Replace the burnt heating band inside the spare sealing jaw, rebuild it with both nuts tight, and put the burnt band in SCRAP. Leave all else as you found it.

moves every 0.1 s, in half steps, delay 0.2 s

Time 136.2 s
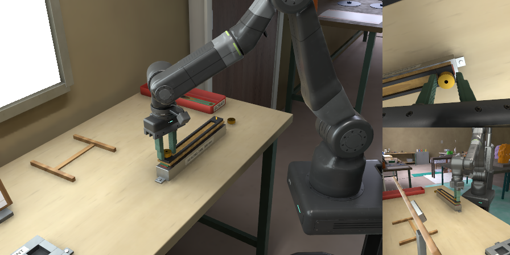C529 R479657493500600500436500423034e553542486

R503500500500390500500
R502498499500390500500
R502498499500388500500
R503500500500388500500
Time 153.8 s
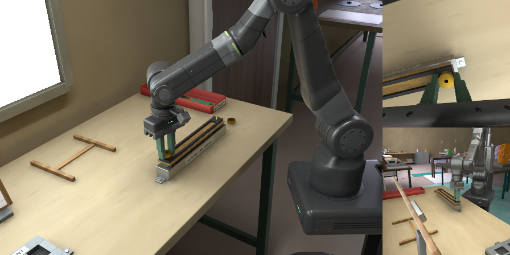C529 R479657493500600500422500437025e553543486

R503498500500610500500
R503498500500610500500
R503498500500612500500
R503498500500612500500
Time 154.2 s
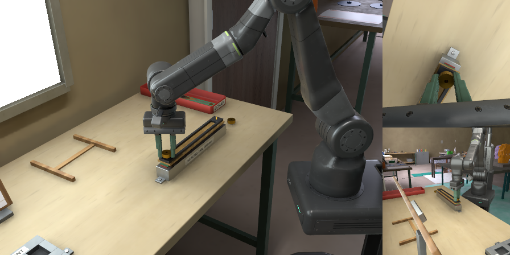C529 R479657493500600500401500515025e553543486

R503498500500612500500
R503498500500606500510
R503498500500572500509
R503498500500536500500
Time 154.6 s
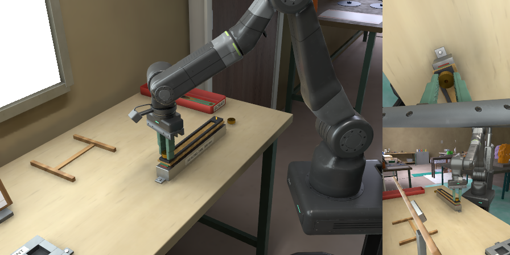C529 R479658493500600500444500583025e553543486

hold
R500498500500504500500
hold
hold
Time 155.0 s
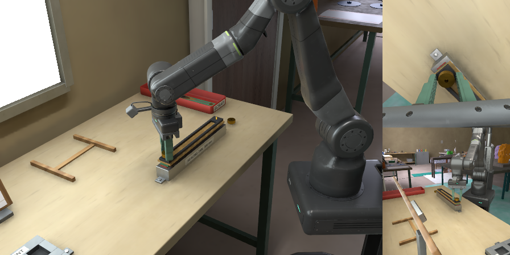C529 R480657493500600500467500594034e553542486

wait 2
R503500500500456500500
R503500500500414500500
R503498500500398500500
R503498500500396500500
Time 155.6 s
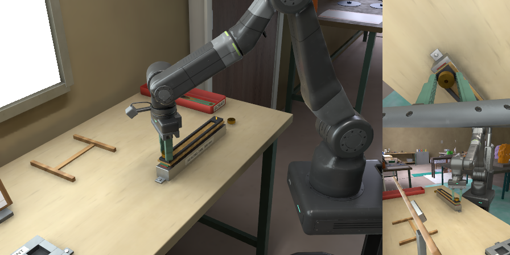C529 R479658493500600500456500590034e553543486

R503498500500396500500
R501498502500396500500
R501498502500398500500
R503500500500398500500
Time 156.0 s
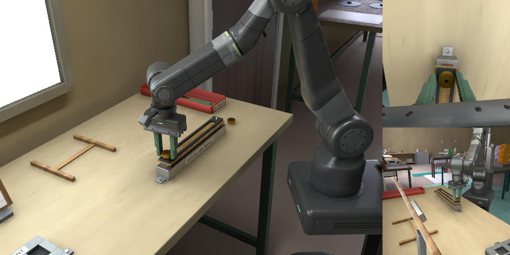C529 R479658493500600500406500534034e553543486

R502500499500396500500
R502498499500396500500
R503498500500398500500
R503498500500398500500
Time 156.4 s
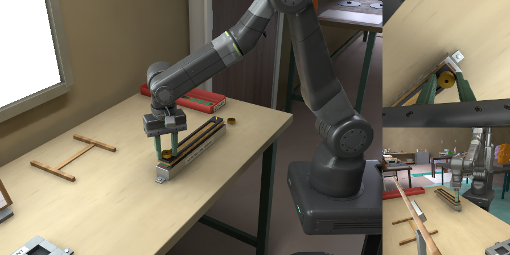C529 R479658493500600500409500458034e553543486

R501498502500396500500
R501498502500396500500
R503500500500396500500
R502500499500398500500
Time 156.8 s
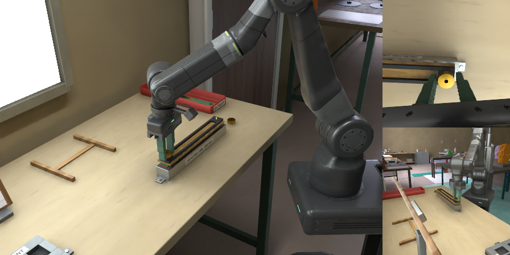C529 R479657493500600500464500407034e553543486

R502498499500398500500
R503498500500396500500
R503498500500396500500
R503498500500398500500
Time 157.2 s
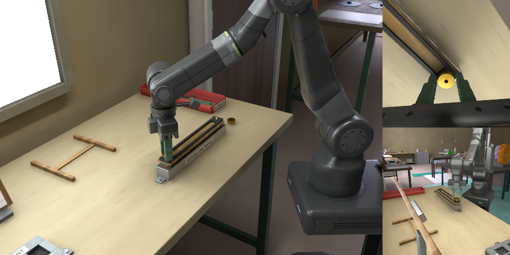C529 R479658493500600500539500408034e553543486

R501498502500398500500
R501498502501396502500
R502498499501396502500
R502498499500402500466
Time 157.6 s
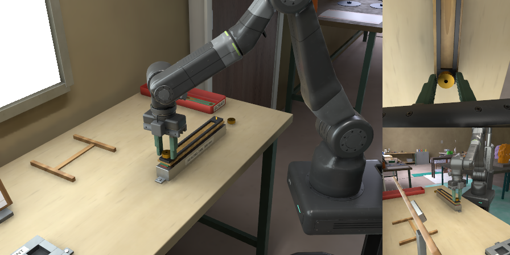C529 R479657493500600500592500462034e553543486

R503500500500434500500
R501500502500466500500
R503498500
hold
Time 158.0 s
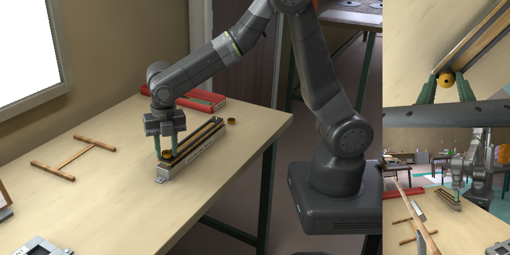C529 R479658493500600500596500527033e553543486

R503498500500500500500
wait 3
R503498500500540500500
R503498500500580500500
R503498500500596500500
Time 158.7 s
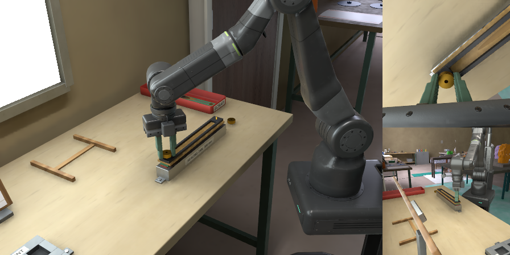C529 R479658493500600500594500533026e553543486

R503498500500596500500
R503498500500596500500
R503498500500598500500
R503498500500598500500
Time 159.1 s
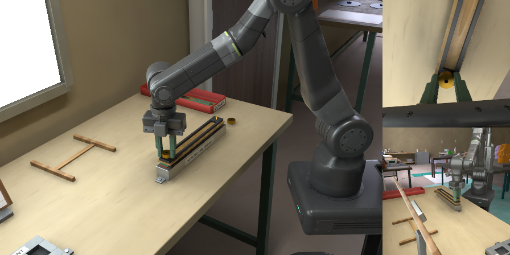C529 R479658493500600500595500469026e553543486

R503498500500596500500
R503498500500596500500
R503498500500596500500
R503498500500598500500
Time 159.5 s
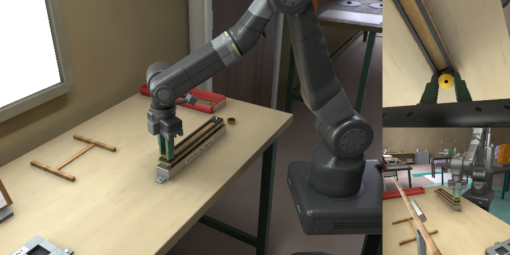C529 R479658493500600500550500413026e553543486

R503498500500598500500
R503498500500596500500
R503498500500594500500
R503498500500590500500
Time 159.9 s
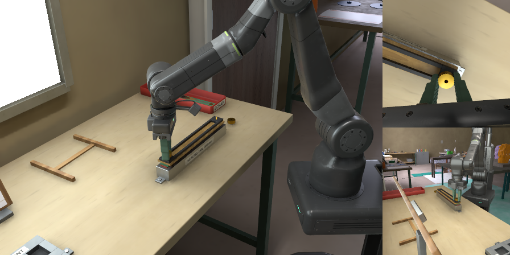C529 R479658493500600500480500402026e553543486

R503498500500584500500
R503498500500576500500
R503498500500572500500
R501498502500570500500
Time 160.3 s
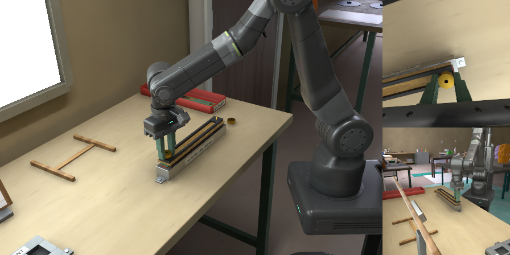C529 R479658493500600500424500435026e553543486

R501498502500564500500
R501498502500542500500
R503498500
hold
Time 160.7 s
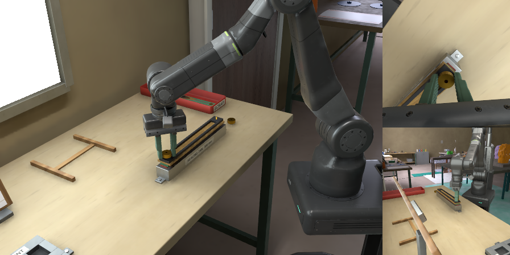C529 R479658493500600500402500479028e553543486

hold
R503498500500534500500
R503498500500562500500
R503498500500546500500
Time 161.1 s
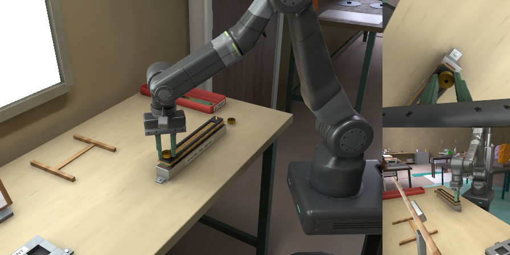C529 R479658493500600500401500486027e553543486

hold
R503498500500506500500
hold
R503498500500504500519
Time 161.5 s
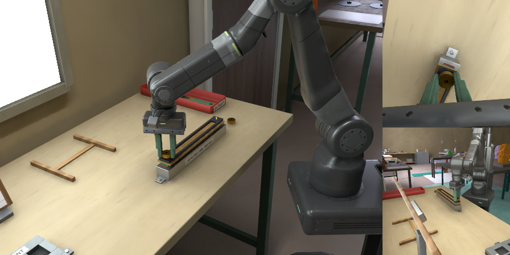C529 R479658493500600500401500514025e553543486

hold
hold
hold
R501496502
R500486500
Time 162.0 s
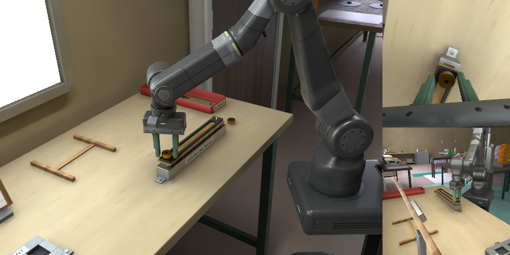C529 R480658493500600500401500515044e553543486

R504472505500496500500
R519460526500466500500
R537458550500436500500
R552472571500430500500
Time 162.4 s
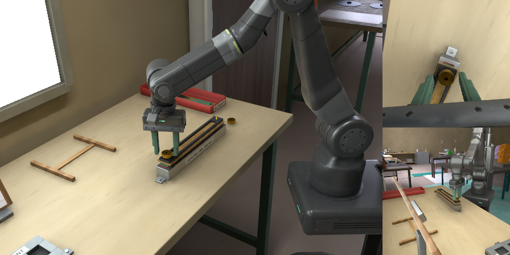C529 R480655493500600500401500515044e554542486

R561490584500436500500
R564498590500440500500
R564498590502442499500
R564500590503442500500
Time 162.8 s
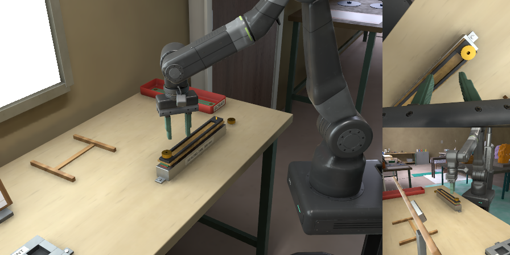C529 R490649508500600500405500468044e564538492

R564500590501440502500
R565498589500440500500
R565498589502442499500
R564500590502442499500
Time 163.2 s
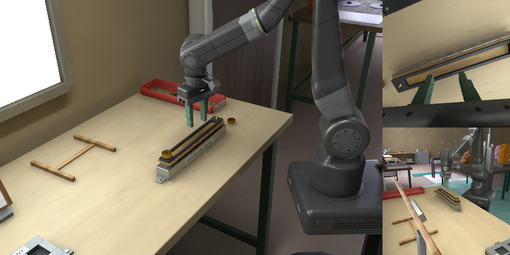C529 R503649527499600500428499431044e572535498

R564500590502442499500
R564498590502442499500
R562500589503440500500
R560510586503434500500
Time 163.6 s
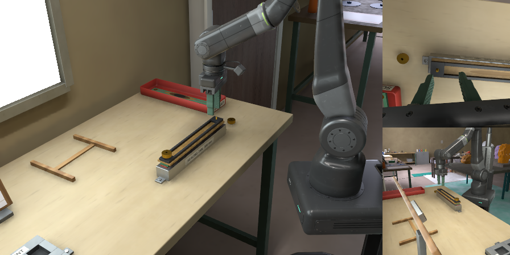C529 R517649547500600499464499407044e576534503

R553524578502432499500
R534536552502440499500
R516542525502454499500
R505528506502474499500
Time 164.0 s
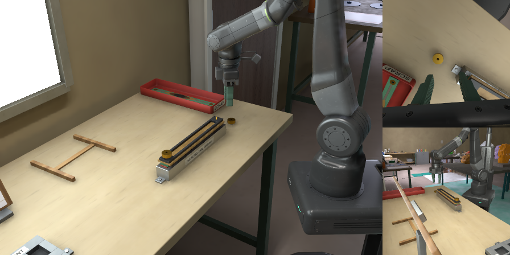C529 R530651565500600499511499401044e577535510

hold
hold
hold
hold
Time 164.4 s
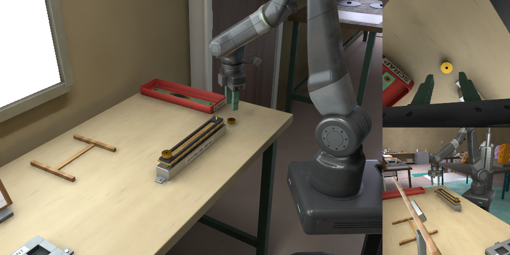C529 R532658569500600500533500406044e574537514

hold
R500500497
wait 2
R500498497
hold
R500502497500500500496
R502524499
R502546499
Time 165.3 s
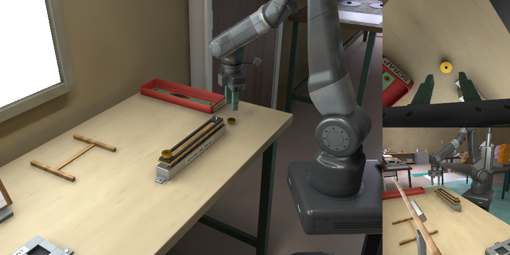C529 R532657568500600500532500405044e574537514

R502556499
R500554497501500502500
R500544497
R502530499
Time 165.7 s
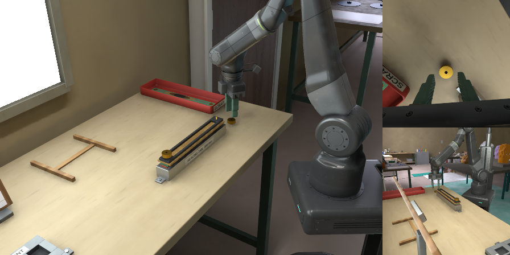C529 R532666568500600500532500405040e569539518

R502514499
hold
hold
R502498499500500500460
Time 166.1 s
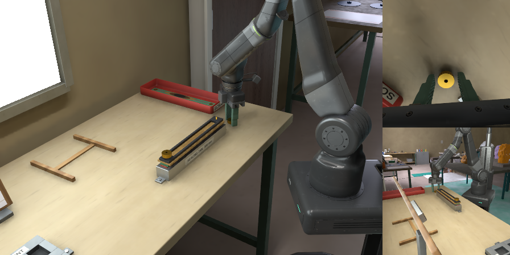C529 R532673568500600500532500405040e565542521

hold
hold
hold
hold
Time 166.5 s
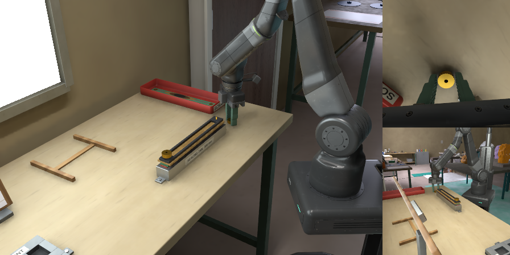C529 R532673568500600500532500405026e565542521

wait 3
R500488497
R500472497500492500500
R502454499500460500500
R502442499500424500500
R499434496500402500500
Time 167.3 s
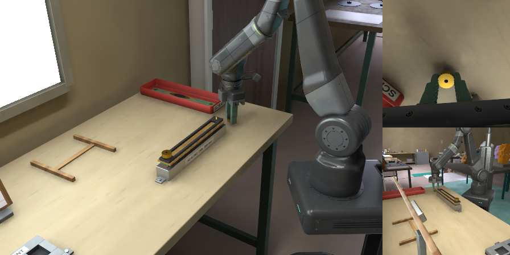C529 R532670568500600500535500406026e566541520

R495434491500392500500
R487444482500390500500
R478458468500390500500
R467476452500390500500
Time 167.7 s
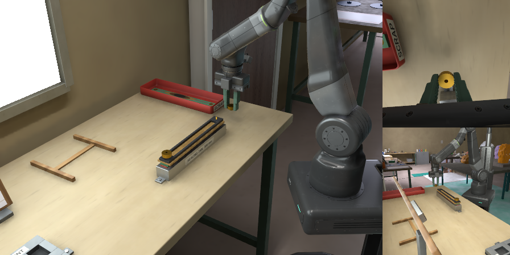C529 R531657567500600500586500448026e574537513

R458490438500392500500
R454498434500394500500
R458502438500400500500
R471512456498422501500
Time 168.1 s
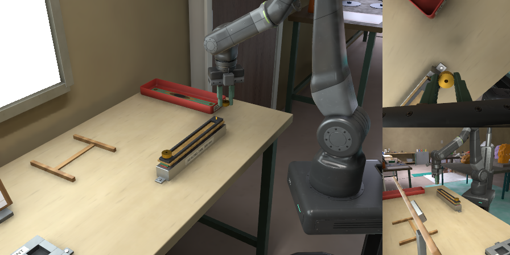C529 R525651558500600500596500528026e576535507

R486520478498446501500
R496514493498470501500
hold
hold
